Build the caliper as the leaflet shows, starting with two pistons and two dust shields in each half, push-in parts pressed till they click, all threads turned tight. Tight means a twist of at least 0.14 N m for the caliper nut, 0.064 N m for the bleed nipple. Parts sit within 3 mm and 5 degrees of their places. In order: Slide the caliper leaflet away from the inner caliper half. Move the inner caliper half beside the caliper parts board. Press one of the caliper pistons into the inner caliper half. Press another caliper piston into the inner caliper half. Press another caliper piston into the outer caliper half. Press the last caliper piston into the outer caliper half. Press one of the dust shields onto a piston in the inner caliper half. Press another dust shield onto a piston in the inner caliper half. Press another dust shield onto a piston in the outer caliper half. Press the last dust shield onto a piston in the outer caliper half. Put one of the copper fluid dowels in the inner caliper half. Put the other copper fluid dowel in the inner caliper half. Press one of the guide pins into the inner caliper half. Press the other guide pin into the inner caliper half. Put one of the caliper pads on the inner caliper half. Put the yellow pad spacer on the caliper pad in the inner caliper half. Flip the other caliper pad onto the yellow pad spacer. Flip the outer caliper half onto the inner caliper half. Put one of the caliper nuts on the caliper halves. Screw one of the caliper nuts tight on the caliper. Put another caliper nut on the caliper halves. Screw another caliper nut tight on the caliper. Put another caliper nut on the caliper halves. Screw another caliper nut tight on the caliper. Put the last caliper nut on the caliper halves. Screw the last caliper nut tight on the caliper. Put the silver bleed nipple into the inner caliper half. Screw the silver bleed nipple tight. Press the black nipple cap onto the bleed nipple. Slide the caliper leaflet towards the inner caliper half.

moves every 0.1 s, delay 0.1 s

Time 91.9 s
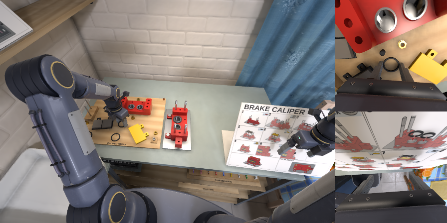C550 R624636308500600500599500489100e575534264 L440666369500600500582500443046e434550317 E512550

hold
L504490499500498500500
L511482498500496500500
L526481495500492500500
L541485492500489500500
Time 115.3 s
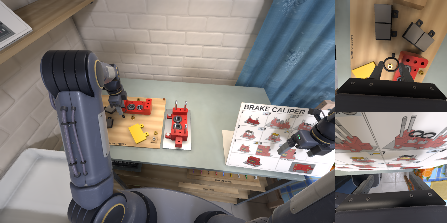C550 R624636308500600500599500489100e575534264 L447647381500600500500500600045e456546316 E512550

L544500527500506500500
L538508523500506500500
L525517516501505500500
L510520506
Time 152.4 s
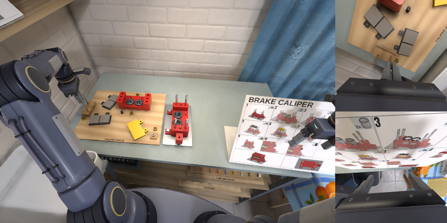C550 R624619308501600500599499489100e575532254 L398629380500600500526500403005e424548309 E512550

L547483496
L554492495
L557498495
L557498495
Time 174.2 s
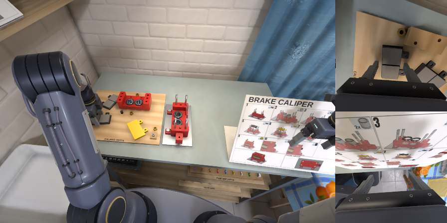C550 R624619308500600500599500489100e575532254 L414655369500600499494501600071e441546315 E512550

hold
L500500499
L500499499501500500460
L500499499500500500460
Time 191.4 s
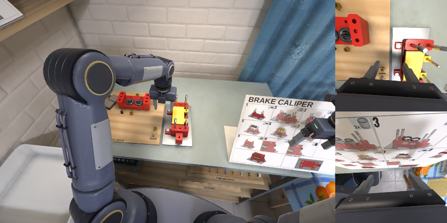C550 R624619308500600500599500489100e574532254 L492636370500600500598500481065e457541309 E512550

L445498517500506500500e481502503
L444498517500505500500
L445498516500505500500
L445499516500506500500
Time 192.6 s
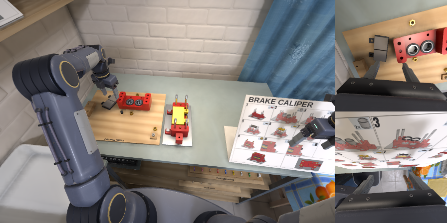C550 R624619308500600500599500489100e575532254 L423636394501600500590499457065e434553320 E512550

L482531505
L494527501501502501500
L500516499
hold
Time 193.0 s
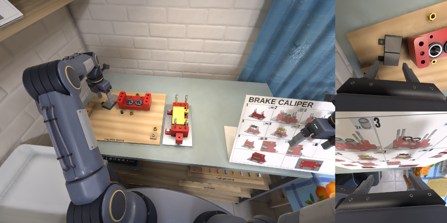C550 R624619308500600500599500489100e575532253 L419647395500600500588500453065e432558324 E512550

hold
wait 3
L501499499
hold
hold
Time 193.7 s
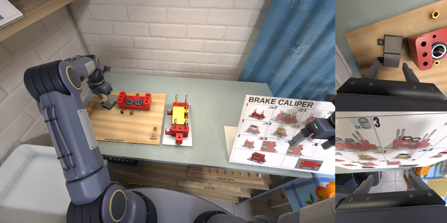C550 R624619308500600500599500489100e575532254 L419647395500600500589500453065e432557324 E512550

hold
L500507499
L500514499
L500519499
L500516499
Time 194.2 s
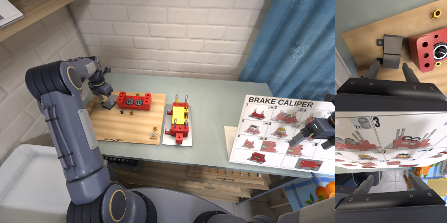C550 R624619308500600500599500489100e575532254 L419652395500600500589500453065e432559326 E512550

L500509499
hold
hold
L500499499500500500460
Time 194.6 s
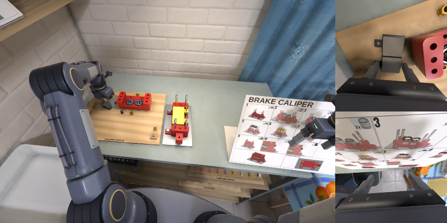C550 R624619308500600500599500489100e575532254 L419655395500600500589500454065e432560326 E512550

L500499499500500500460
L500499499500500500460
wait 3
L500499499500500500460
L500499499500500500490
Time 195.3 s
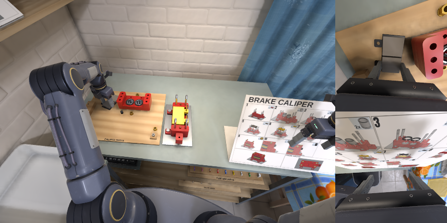C550 R624619308500600500599500489100e575532254 L419655395500600500589500454050e432560326 E512550

L500499499500500500490
L500499499500500500490
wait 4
R489497501501500504472 L500487499
R476494503502499509500 L501474499500500499500
R463491505504498515500 L506458496500500496500
R454489507505498519500 L513451490499500492500
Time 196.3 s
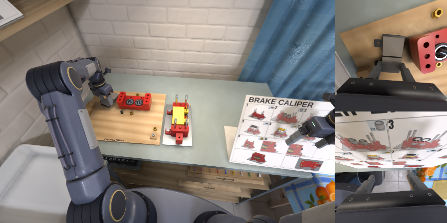C550 R616617309489599503599511490080e576532250 L420646394502600499589498454050e432557323 E512550

R448488508505498522500 L527456480497500486500
R448487508505498522500 L540469471496500481500
R448487509505498522500 L547477466496500478500
R447486509506498522500 L549477464496500478500
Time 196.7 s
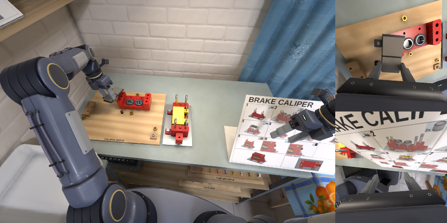C550 R592611315457589511590544496072e577532247 L436631382529595494584471454050e429549314 E512550

R447485508506499522500 L549477464495500478500
R447484508505499522500 L550476464495500477500
R449485508505498522500 L548476465495500478500
R449485509506498522500e496499506 L548476464495500478500
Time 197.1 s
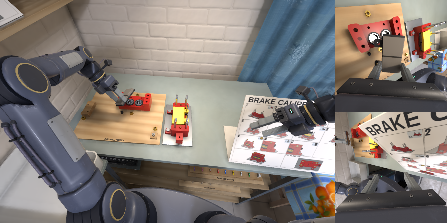C550 R573606318434574516575566502072e578532246 L453622369553584487573447457050e427544304 E512550

R448484508507499522500e496499505 L548475464495501478500
R448483508507499522500 L548475464495501477500
R450483508506499522500 L548475464496500477500
R452484508506500521500 L546475465496499478500
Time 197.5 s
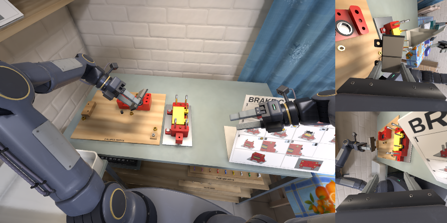C550 R552599323415548520551585510072e576532248 L473613355576562481553424461050e426540296 E512550

R451484508507500521500 L546474465495500478500
R451483507507499521500 L546473465495500478500
R451483508506499522500 L547474465495500477500
R454484507506499521500 L546473464496500477500
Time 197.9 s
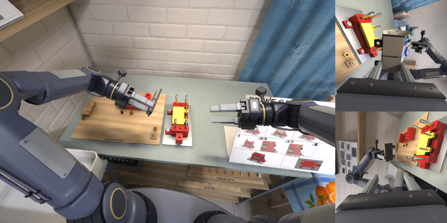C550 R532593327404519523524595519072e574532255 L491602340591535478527409467050e426538289 E512550

R464487505505500517500 L544474465496500478500
R474490503504500512500e489501517 L543474466496500479500
R487494501502500506500 L535479473496500483500
R495498500 L525485480497500487500
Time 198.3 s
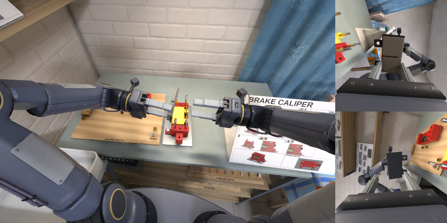C550 R521589329403501523507597525072e570533262 L508592327597507477501404473050e426537287 E512550

R500499499500500501500 L513492488498500492500
hold
L500499499
hold
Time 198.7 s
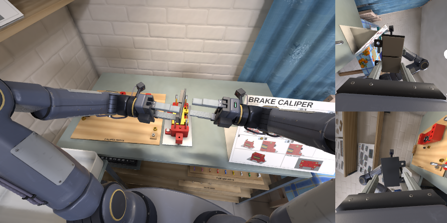C550 R520589329403500523506597525072e570533262 L511591324597500477494403475050e426537288 E512550

R498500499
R490500500500501500500
R482499502
R478499503500501500500
R479500503
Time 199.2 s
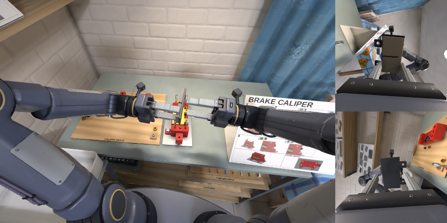C550 R516589330403500524506597525072e569532262 L511591324597500476494403475050e426537288 E512550

R486500501
hold
R500499499
R501499499500500500460
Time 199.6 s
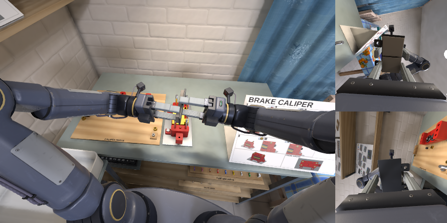C550 R511589331403500524506597525072e568532263 L511591324597500476494403475050e426537288 E512550

R501499499500500500460
R500499499500500500460
hold
R500500499500500500460
R500500499500500500460
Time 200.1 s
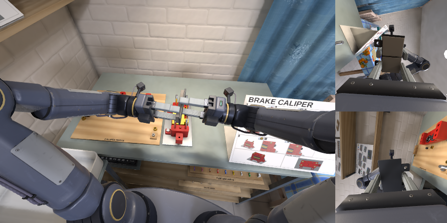C550 R511589332403500524506597524057e568532263 L511591324597500476494403475050e426537288 E512550

R500500498500500500490
R500499498500500500490
R500499499500500500490
hold
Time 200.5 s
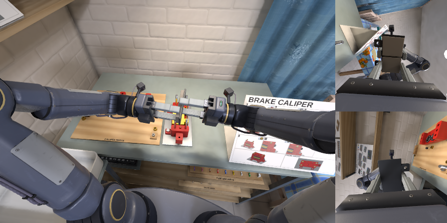C550 R511589332403500524506597524056e568532263 L511591324597500476494403475050e426537288 E512550

hold
hold
hold
L501499498501500500514
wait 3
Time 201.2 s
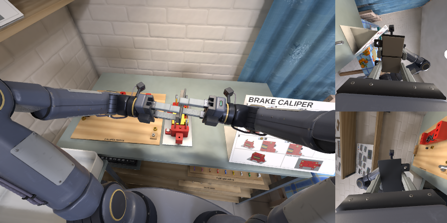C550 R511589332403500524506597524056e568532263 L511590324597500477494403475064e426537288 E512550

hold
hold
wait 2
R506502499499500498500 L490502503501500501534
R510505502498501494500 L480505509504501504500
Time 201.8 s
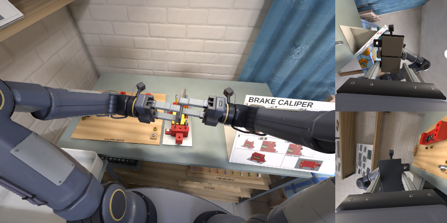C550 R512590332403502524508597523056e568532263 L508591325597501476495404474064e426537288 E512550

R507510508497501487500 L478512518510502509500
R501515513495500481500 L480519524516504513500
R498517516494500479500 L481524529519504516500
R498518517494501478500 L480525531520504517500
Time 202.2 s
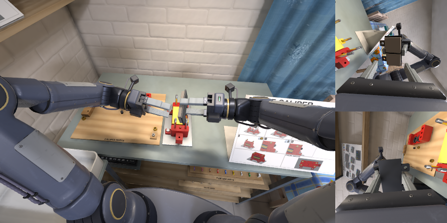C550 R513595337406526524530594516056e566532261 L501598334594521474508411455090e426538290 E512550

R499518516494501478500e482499503 L481524530520504517500
R499518516494501477500 L480525531520504518500
R499518516494501478500 L479524531519506517500
R500517516494501478500 L479523530517508517500
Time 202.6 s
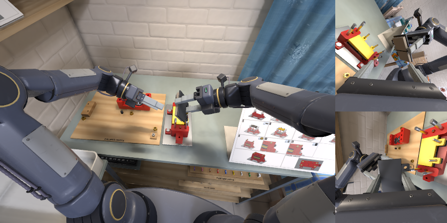C550 R513603344419556521558581507056e559531263 L493608348584549478523431432098e427539295 E512550

R501517516493501478500 L479524530516510518500
R501517516494501478500 L479524530516511518500
R501516515494501478500 L479523530516511518500
R501516515495501478500e460510516 L478522530516511518500
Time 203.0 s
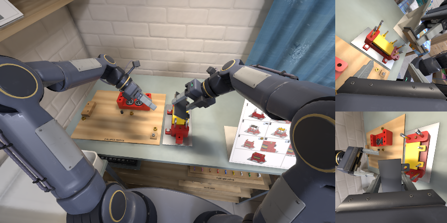C550 R513610350441580515580559499056e547533269 L484618361566573481525455414098e429542303 E512550

R502515516495502478500 L478522531515511518500
R502515516495502478500 L478522530514512518500
R502514515494501478500 L478522530512513519500
R502515515494501478500 L477521530510515520500
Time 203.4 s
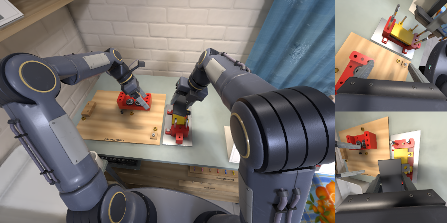C550 R514617357470595507595531493056e530540277 L475628374543590488517479404098e433545310 E512550

R503515514495501479500 L477521531509515519500e519512524
R503516511496501481500 L477520530509515519500e519512523
R503518506497501486500 L478519530509515519500
R503519501498501491500 L479519528508514518500
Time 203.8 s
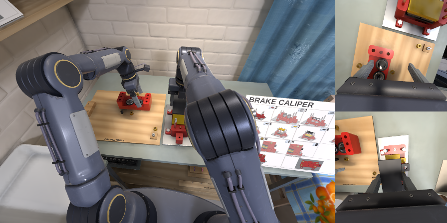C550 R515624362496600501599504491056e519549285 L466636387515599494499494400098e440550319 E512550

R503512499 L485519521506511514500
R501504498500500498500 L491518513504507509500
R500498498500500500500 L496511505503503504500
hold
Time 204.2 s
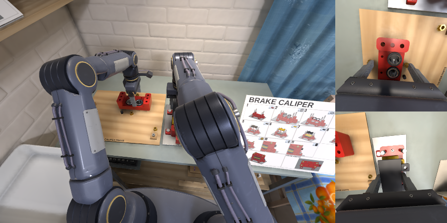C550 R515628362500600499600499490056e516551286 L461644394501600500488500401098e444554324 E512550

R501499499
hold
hold
hold
R501498499
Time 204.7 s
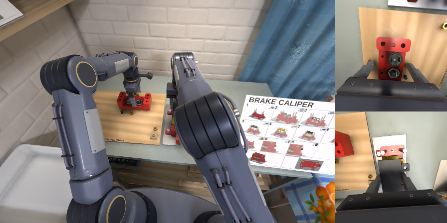C550 R516628362500600499600500490056e517551286 L461644394501600500488500401098e444554324 E512550

R501497498
hold
hold
hold
R501502499
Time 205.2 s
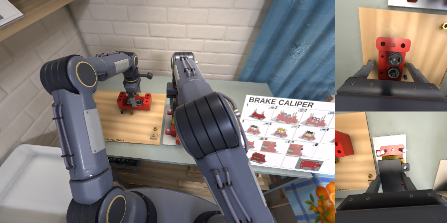C550 R516628362500600499600500490056e517551286 L461644394501600500488500401098e444554324 E512550

R501505499
R501507499
R501506499
R501506499
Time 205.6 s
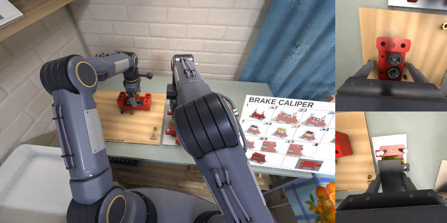C550 R516631362500600499600500490056e516552286 L461644394501600500488500401098e444554324 E512550

R501505498
R501503498
hold
R500499499
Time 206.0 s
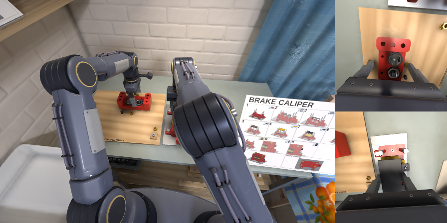C550 R516633362500600499600500490056e516552287 L461644394501600500488500401098e444554324 E512550

hold
R500500499
R501507499e495504502
R501514499
R501515499
R501511499 L501500498
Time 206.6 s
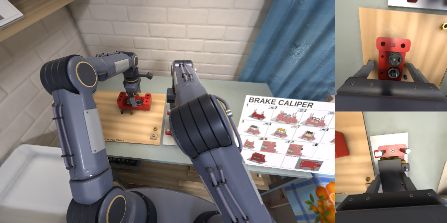C550 R516637362500600499600500490056e515554288 L461644394501600500488500401098e444554324 E512550

R501505498
hold
hold
R501500499
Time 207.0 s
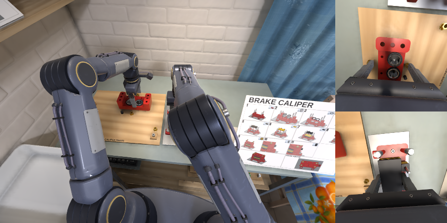C550 R516639362500600500600500490056e514554288 L461644394501600500488500401098e444554324 E512550

hold
hold
R501500499500500500510
R501500499500500500509
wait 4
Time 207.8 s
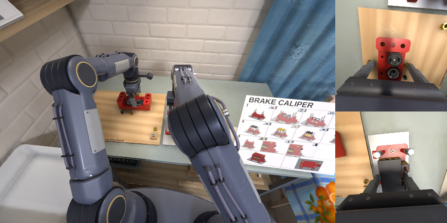C550 R516639362500600500600500490065e514554288 L461644394501600500488500401098e444554324 E512550

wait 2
L501509499500500501500
L500519499
L500524499
L500521499
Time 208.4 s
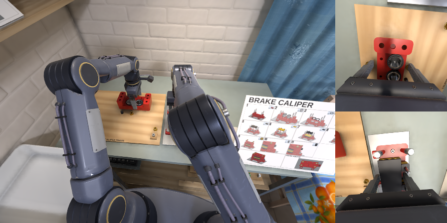C550 R516639362500600500600500490065e514554288 L461652394500600500488500401098e444556326 E512550

L501513498
L500504499500500500500
L500499499
L501499499500500500460
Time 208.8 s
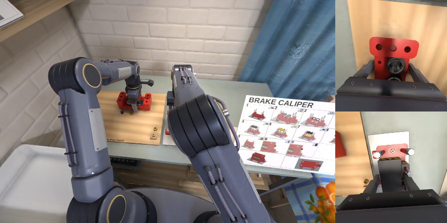C550 R516639362500600500600500490065e514554288 L461654394500600500488500401098e445557327 E512550

L501499499500500500460
L501498499500500500460
hold
L501499499500500500460
L501499499500500500460
L501499499500500500490
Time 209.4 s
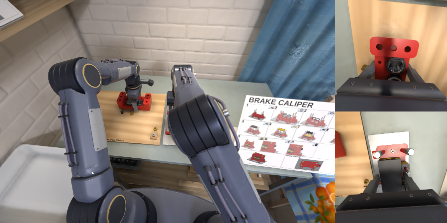C550 R516639362500600500600500490065e514554288 L461654394500600499488499401082e445557327 E512550

L501499499500500500490
L501499499500500500490
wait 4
R499487499501498504535 L504488496499498497500
R498474499502496509500 L508477491498497492500
R499463496504494514500 L517467482496494486500
